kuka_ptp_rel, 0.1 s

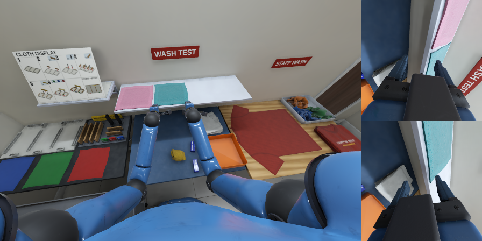R joints -14 15 105 -13 -66 -76, 674 -114 1163, 82 0 -57, 57 -1 82, 69. L joints -16 15 105 -15 -66 106, 670 96 1162, 82 0 -57, 57 0 82, 72. Torso joints 842. Base. Head -6 52. Camera 105 -8 1761, 61 -7 -79, -11 -99 0

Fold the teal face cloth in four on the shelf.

R: PTP_REL {A1 0.07, A2 0.29, A3 -0.60, A4 0.03, A5 0.31, A6 0.01}
L: PTP_REL {A1 0.25, A2 0.26, A3 -0.52, A4 0.41, A5 0.33, A6 -0.39}
